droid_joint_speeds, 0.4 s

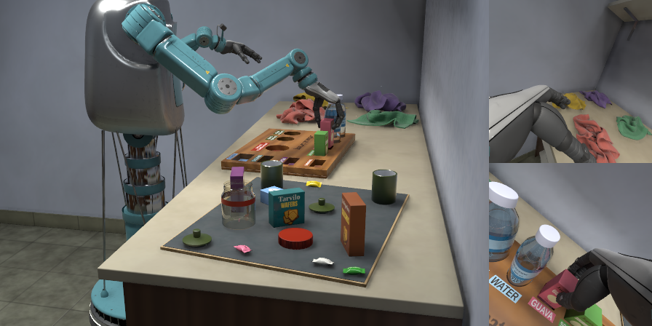R joints 51 17 -39 83 8 -88 57, 614 -194 101, 1 2 -100, 90 -43 0, 29, tips 16 25 125, 23 69 126, 6 69 125. L joints -25 46 38 138 33 -58 97, 429 430 247, 71 -41 -57, -50 -86 0, 96, tips 15 12 123, 21 -106 124, 4 -106 125. Torso joints 323. Base. Camera 245 -1906 484, 6 96 -28, 100 -7 -2

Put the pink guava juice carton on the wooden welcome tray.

[-0.06, -0.01, -0.01, -0.07, -0.04, 0.11, 0.02, 0.85, 0.000, 0.000, 0.000, 0.000, 0.000, 0.000, 0.000, 0.000, 0.000, 0.00, 0.00, 0.00, 0.00, 0.00, 0.00, 0.00, 0.00, 0.000, 0.000, 0.000, 0.000, 0.000, 0.000, 0.000, 0.000, 0.000, 0.000, 0.000, 0.000, 0.000]
